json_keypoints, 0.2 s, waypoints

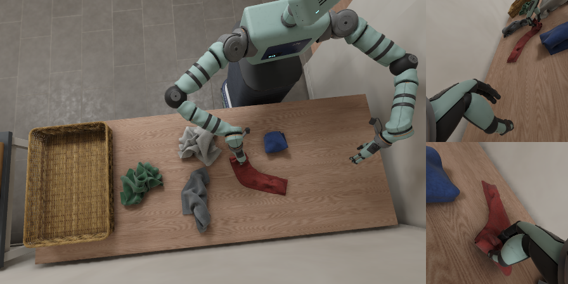R 494 -272 37, -10 -2 -99, 98 17 -10, 2, tips 13 34 103, 18 48 105, 4 48 105. L 608 226 150, 0 0 -100, -64 77 0, 46, tips 13 -10 105, 18 -69 106, 3 -69 106. Base. Camera 620 -420 1186, -19 3 -98, 22 98 -1
{"right": {"points": [506.6, -269.8, 156.3, 483.6, -273.8, 38.1, 505.0, -270.1, 35.8], "thumb": [13.2, 33.7, 103.2], "index": [17.6, 47.8, 104.7], "middle": [3.8, 48.4, 104.8]}, "left": {"points": [608.4, 225.8, 270.5, 587.4, 251.0, 150.5, 629.5, 200.7, 150.5], "thumb": [12.8, -10.4, 104.7], "index": [17.9, -68.5, 105.6], "middle": [3.4, -68.7, 105.5]}, "base": [0.0, 0.0, 0.000]}

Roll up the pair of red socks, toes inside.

{"right": {"points": [517.8, -268.8, 155.7, 480.5, -275.0, 41.4, 499.6, -271.6, 36.7], "thumb": [14.1, 40.3, 101.1], "index": [17.3, 43.5, 103.3], "middle": [3.8, 45.9, 104.0]}, "left": {"points": [608.4, 225.9, 270.5, 587.3, 251.2, 150.5, 629.5, 200.6, 150.5], "thumb": [12.6, -10.0, 104.2], "index": [17.8, -68.7, 105.6], "middle": [3.4, -68.8, 105.5]}}
